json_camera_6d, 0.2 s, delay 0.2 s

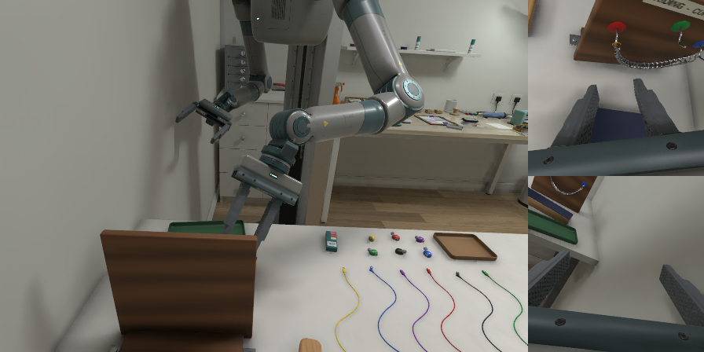R -233 -162 1048, -31 54 -79, -86 -52 -2, 128. L -52 136 573, -41 90 -14, -85 -44 -29, 50. Camera 490, 5 -90 -42
{"right": {"position": [-0.233, -0.162, 1.048], "rotation": [0.414, -0.668, -0.619, -0.856, -0.516, -0.016], "gripper": 0.128}, "left": {"position": [-0.052, 0.136, 0.573], "rotation": [0.321, 0.003, -0.947, -0.852, -0.435, -0.290], "gripper": 0.050}}

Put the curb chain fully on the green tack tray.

{"right": {"position": [-0.233, -0.162, 1.048], "rotation": [0.414, -0.669, -0.617, -0.856, -0.516, -0.016], "gripper": 0.128}, "left": {"position": [-0.062, 0.144, 0.563], "rotation": [0.237, -0.052, -0.970, -0.892, -0.407, -0.196], "gripper": 0.050}}
